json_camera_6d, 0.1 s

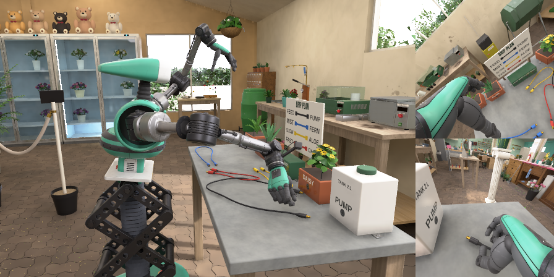R 298 226 995, 45 89 -3, -39 17 -91, 13, tips 17 27 107, 17 67 108, 7 44 74, -10 40 66, -21 39 60. L 81 -360 1500, 2 98 21, -99 5 -14, 96, tips 15 12 123, 21 -106 124, 4 -106 125, -13 -107 122, -28 -104 102. Base. Camera 1324, -2 -98 -21
{"right": {"position": [0.298, 0.226, 0.995], "rotation": [0.806, -0.414, -0.424, -0.390, 0.168, -0.906], "gripper": 0.013, "thumb": [0.017, 0.027, 0.107], "index": [0.017, 0.067, 0.108], "middle": [0.007, 0.044, 0.074], "ring": [-0.010, 0.040, 0.066], "little": [-0.021, 0.039, 0.060]}, "left": {"position": [0.081, -0.360, 1.500], "rotation": [0.144, 0.201, -0.969, -0.989, 0.052, -0.136], "gripper": 0.096, "thumb": [0.015, 0.012, 0.123], "index": [0.021, -0.106, 0.124], "middle": [0.004, -0.106, 0.125], "ring": [-0.013, -0.107, 0.122], "little": [-0.028, -0.104, 0.102]}, "base": [0.000, 0.000, 0.000]}

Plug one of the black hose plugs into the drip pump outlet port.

{"right": {"position": [0.301, 0.238, 0.998], "rotation": [0.763, -0.419, -0.493, -0.472, 0.161, -0.867], "gripper": 0.013, "thumb": [0.017, 0.027, 0.107], "index": [0.017, 0.067, 0.108], "middle": [0.007, 0.044, 0.074], "ring": [-0.010, 0.040, 0.066], "little": [-0.021, 0.039, 0.060]}, "left": {"position": [0.081, -0.360, 1.500], "rotation": [0.144, 0.201, -0.969, -0.989, 0.052, -0.136], "gripper": 0.096, "thumb": [0.015, 0.012, 0.123], "index": [0.021, -0.106, 0.124], "middle": [0.004, -0.106, 0.125], "ring": [-0.013, -0.107, 0.122], "little": [-0.028, -0.104, 0.102]}, "base": [0.000, 0.000, 0.000]}
